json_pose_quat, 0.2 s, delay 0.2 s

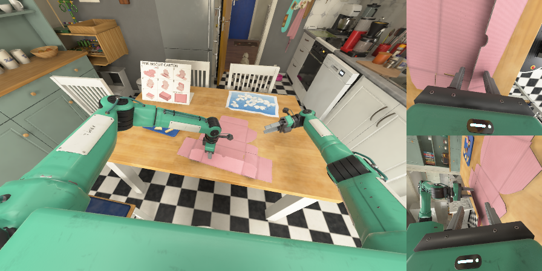R 695 -290 132, -19 92 -33, 34 -26 -90, 51. L 569 13 35, -2 0 -100, -99 13 2, 45. Base. Head 6 49. Camera 130 8 685, 66 7 -75, 11 -99 0
{"right": {"position": [0.695, -0.290, 0.132], "rotation": [0.577, -0.792, -0.199, -0.024], "gripper": 0.051}, "left": {"position": [0.569, 0.013, 0.035], "rotation": [0.007, 0.661, -0.751, -0.004], "gripper": 0.045}, "base": [0.000, 0.000, 0.000], "head": [0.108, 0.848]}

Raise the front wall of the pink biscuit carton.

{"right": {"position": [0.697, -0.290, 0.130], "rotation": [0.576, -0.792, -0.199, -0.023]}, "left": {"position": [0.568, 0.013, 0.021], "rotation": [-0.002, 0.663, -0.749, 0.000]}, "head": [0.106, 0.847]}
